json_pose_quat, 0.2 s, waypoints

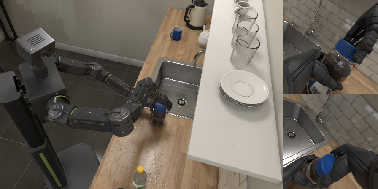R 582 -283 159, 0 0 -100, 87 -50 0, 81, tips 13 -9 104, 18 86 105, 3 87 105, -10 84 102, -23 80 90. L 580 -285 80, -9 -96 -26, -100 9 0, 71, tips 12 2 105, 18 -86 105, 3 -79 106, -10 -79 103, -23 -81 89. Camera 60 -933 1184, 34 57 -75, 88 -48 4
{"right": {"position": [0.582, -0.283, 0.159], "rotation": [0.001, 0.865, 0.502, 0.000], "gripper": 0.081, "thumb": [0.013, -0.009, 0.104], "index": [0.018, 0.086, 0.105], "middle": [0.003, 0.087, 0.105], "ring": [-0.010, 0.084, 0.102], "little": [-0.023, 0.080, 0.090]}, "left": {"position": [0.580, -0.285, 0.080], "rotation": [0.449, 0.534, -0.587, 0.411], "gripper": 0.071, "thumb": [0.012, 0.002, 0.105], "index": [0.018, -0.086, 0.105], "middle": [0.003, -0.079, 0.106], "ring": [-0.010, -0.079, 0.103], "little": [-0.023, -0.081, 0.089]}}

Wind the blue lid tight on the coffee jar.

{"right": {"position": [0.581, -0.282, 0.159], "rotation": [0.000, 0.692, 0.722, -0.001], "thumb": [0.012, -0.008, 0.104], "middle": [0.004, 0.086, 0.105], "ring": [-0.010, 0.086, 0.102], "little": [-0.023, 0.085, 0.088]}, "left": {"position": [0.581, -0.285, 0.078], "rotation": [0.448, 0.537, -0.586, 0.409], "gripper": 0.056, "thumb": [0.011, -0.032, 0.104], "index": [0.016, -0.071, 0.108], "middle": [0.003, -0.066, 0.105], "ring": [-0.010, -0.072, 0.103]}}
